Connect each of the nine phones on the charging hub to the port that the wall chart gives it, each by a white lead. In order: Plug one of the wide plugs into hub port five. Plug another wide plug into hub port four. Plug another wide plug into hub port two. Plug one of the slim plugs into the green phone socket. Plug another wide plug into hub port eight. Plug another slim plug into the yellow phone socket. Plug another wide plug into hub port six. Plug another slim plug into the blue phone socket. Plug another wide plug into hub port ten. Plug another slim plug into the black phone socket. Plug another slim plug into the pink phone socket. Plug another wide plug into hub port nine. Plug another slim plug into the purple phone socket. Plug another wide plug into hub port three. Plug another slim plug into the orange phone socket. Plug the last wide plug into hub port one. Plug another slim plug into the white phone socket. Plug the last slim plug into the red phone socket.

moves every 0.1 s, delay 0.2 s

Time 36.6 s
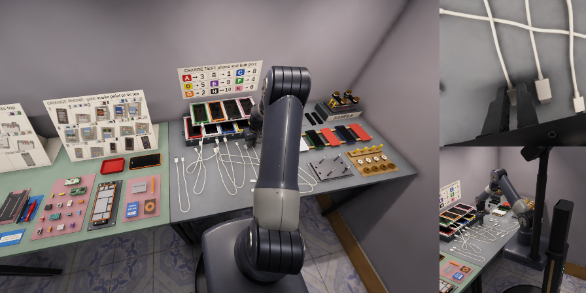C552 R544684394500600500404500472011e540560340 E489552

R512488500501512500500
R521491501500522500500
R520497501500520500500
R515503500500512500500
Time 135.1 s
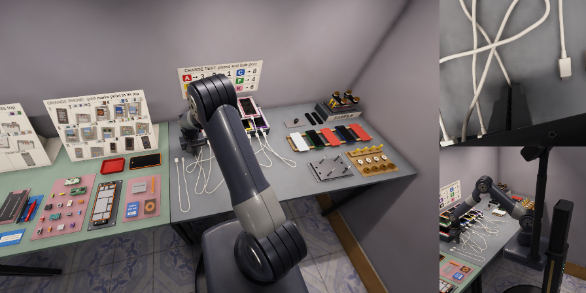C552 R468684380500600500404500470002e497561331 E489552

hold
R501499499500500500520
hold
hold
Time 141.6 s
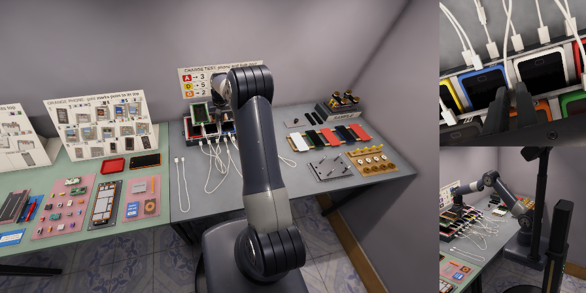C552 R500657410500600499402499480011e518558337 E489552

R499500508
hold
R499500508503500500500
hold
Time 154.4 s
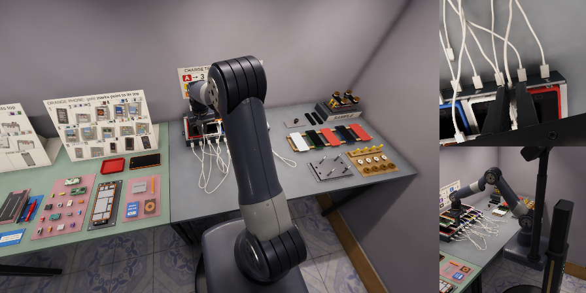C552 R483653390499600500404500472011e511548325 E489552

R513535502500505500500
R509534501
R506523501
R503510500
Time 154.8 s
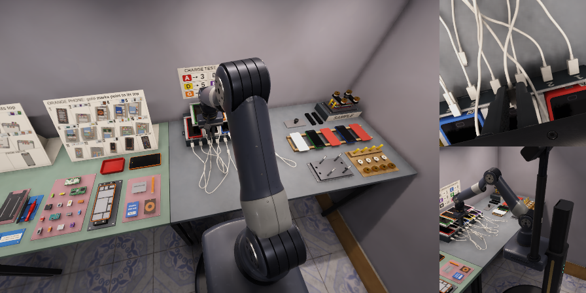C552 R490665392500600500402500480011e512553331 E489552

hold
hold
hold
hold
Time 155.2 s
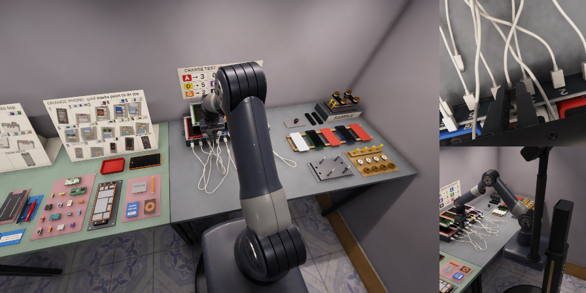C552 R491669392500600500402500480011e512555332 E489552

R500499499
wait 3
R502500501
R504500504
R503499505
R500499505
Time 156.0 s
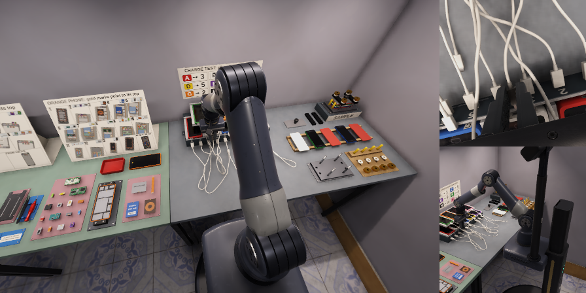C552 R492670393500600500402500480011e512555333 E489552

R499500506
R499500507
R499500508
R498500510
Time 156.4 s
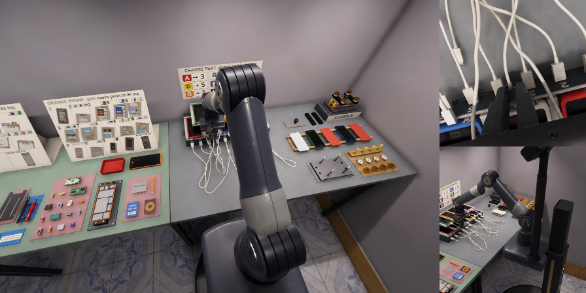C552 R492669395500600499402500480011e512556334 E489552

hold
R499500506
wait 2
R500500502
R501500498
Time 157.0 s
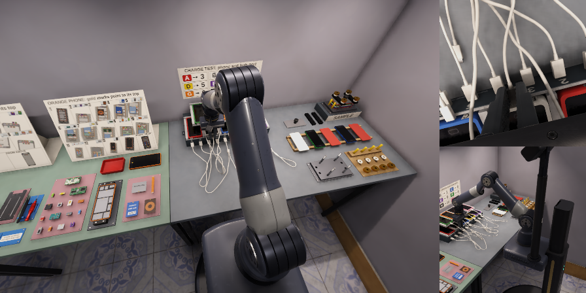C552 R491669397501600498402500480011e512558335 E489552

R501500497
hold
hold
R500500501
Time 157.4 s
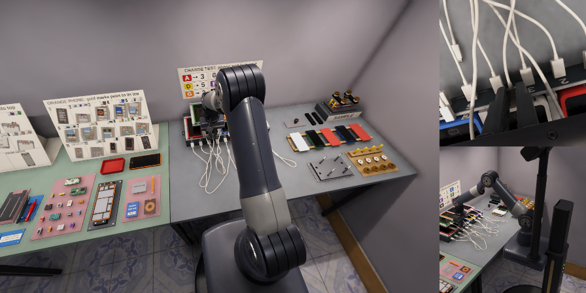C552 R492669396500600500402500480011e512556334 E489552

R500500503
R499500506
R499500508
R499500508
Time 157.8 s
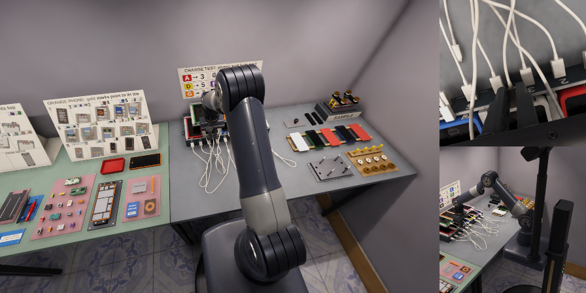C552 R491669397500600499402500480011e512557335 E489552

hold
hold
R500500503
R501500498
R501500497
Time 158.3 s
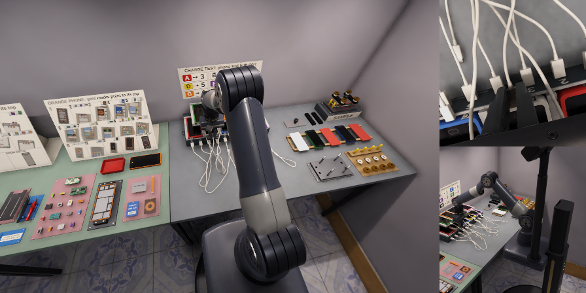C552 R491669397501600498402500480011e512558336 E489552

hold
hold
R500500501
R500500503
R499500506
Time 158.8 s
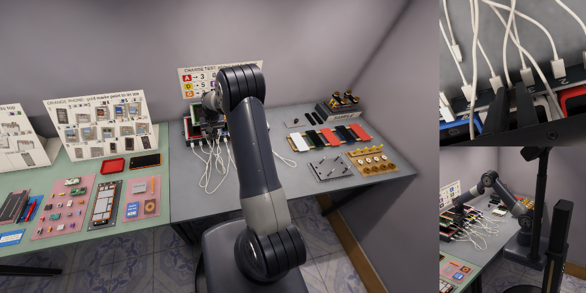C552 R491669396500600500402500480011e512557334 E489552

R499500508
hold
R499500508
hold
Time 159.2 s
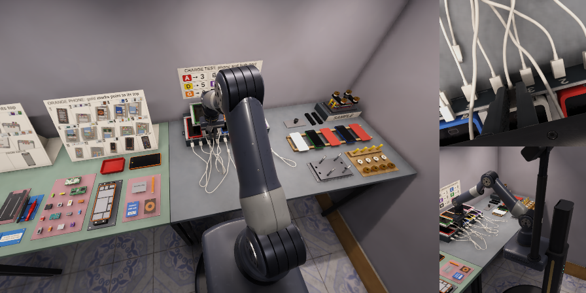C552 R491669397501600498402500480011e512558336 E489552

hold
R500500503
R501500498
R501500497
hold
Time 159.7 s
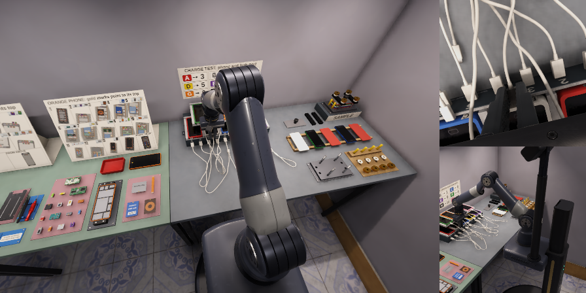C552 R491669397500600499402500480011e512557335 E489552

hold
R500500501
R500500503
R499500506
R499500508
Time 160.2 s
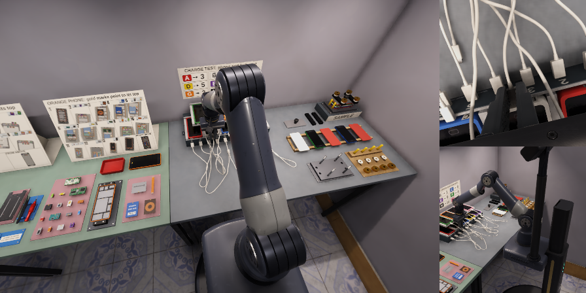C552 R491669396500600500402500480011e512557334 E489552

R499500508
R499500508
hold
hold
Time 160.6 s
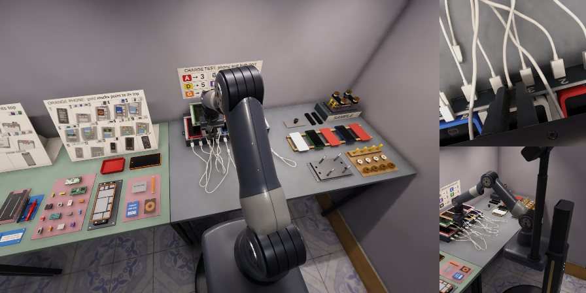C552 R491669397501600498402500480011e512558336 E489552

R500500504
R500500501
R501500500
hold
hold
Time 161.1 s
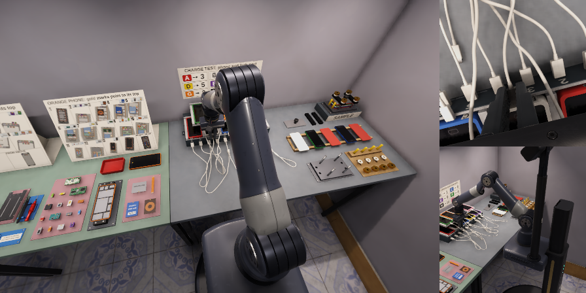C552 R491669396500600499402500480011e512557334 E489552

R500500501500500500509
hold
R500501501
R500502501
R500503501
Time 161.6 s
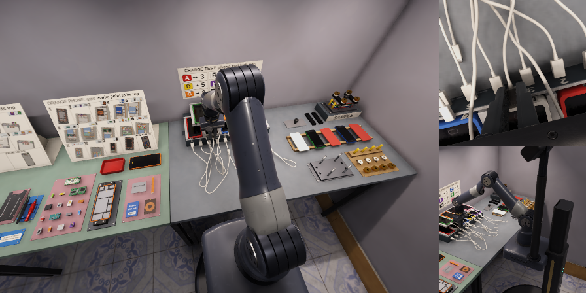C552 R491669396500600499402500480012e512557334 E489552

R500503501501500500509
hold
R501500500
hold
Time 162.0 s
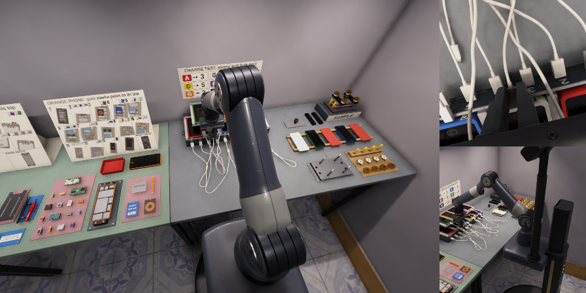C552 R491670397500600500402500480012e512557335 E489552

hold
R501499500500500501490
hold
hold
hold
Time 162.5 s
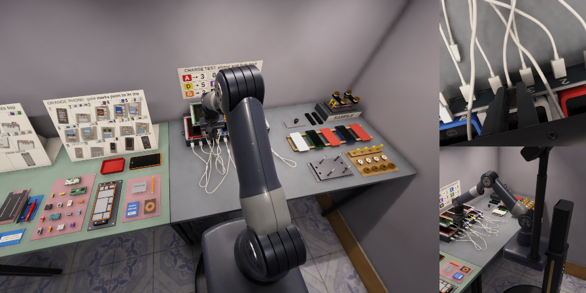C552 R491670397500600500402500480012e512557335 E489552

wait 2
R500500501
R500500502
R500500505
R499500508
hold
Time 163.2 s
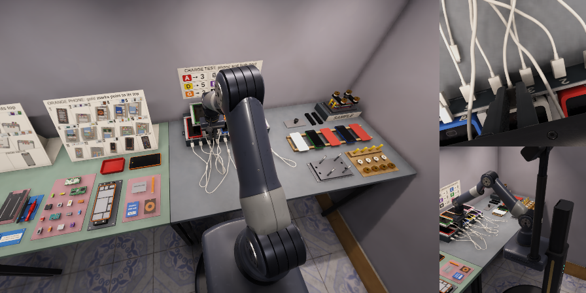C552 R491670397500600499402500480011e512558335 E489552

R499500508
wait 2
R500500503
R501500498
R501500497
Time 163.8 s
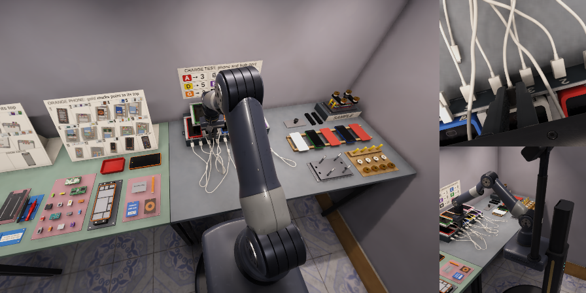C552 R491670397500600498402500480011e512558336 E489552

hold
hold
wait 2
R501499498500500500510
R501499498500500500507
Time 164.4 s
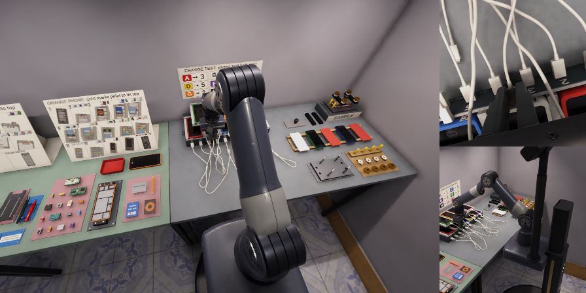C552 R491670396500600500402500480011e512557334 E489552

hold
hold
R501492500
R501479500500501500500
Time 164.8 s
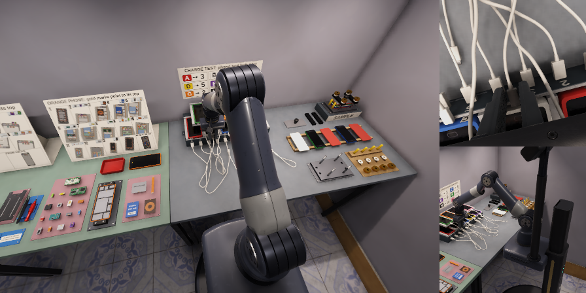C552 R491670396500600500402500480018e512557334 E489552

R502469498500502500500
R504466496500503500500
R507472494500504500500
R510482492500503500500
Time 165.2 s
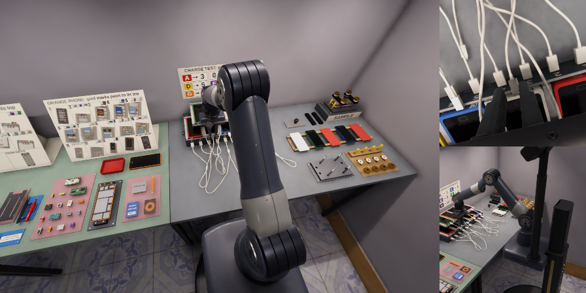C552 R492659396500600500402500483018e514551329 E489552

R513492490500502500500
R516499488500502500500
R519505485500503500500
R522511482500504500500
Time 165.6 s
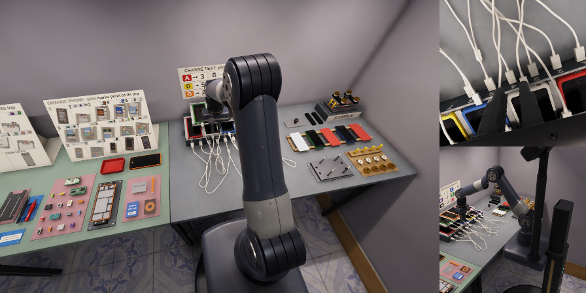C552 R497654392500600500401500486018e517546325 E489552

R522520483500504500500
R519530485500504500500
R515534488500503500500
R511531491
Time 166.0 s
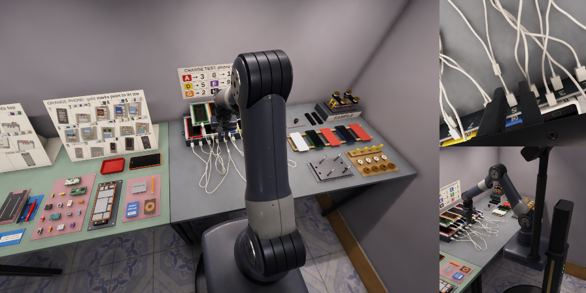C552 R505661386500600500400500492018e520545324 E489552

R507520495
R503508497
R501501498
hold
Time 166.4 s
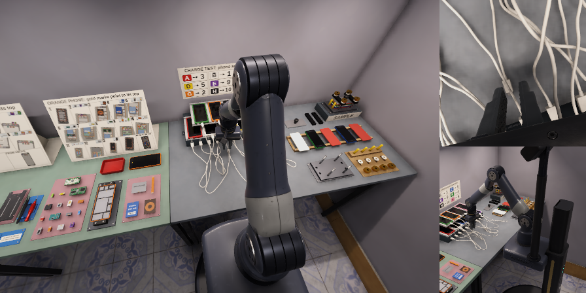C552 R509673382500600500400500494018e521549329 E489552

hold
R495504502500501500494
R490508504500502500500
R492510503500502500500
R497509501
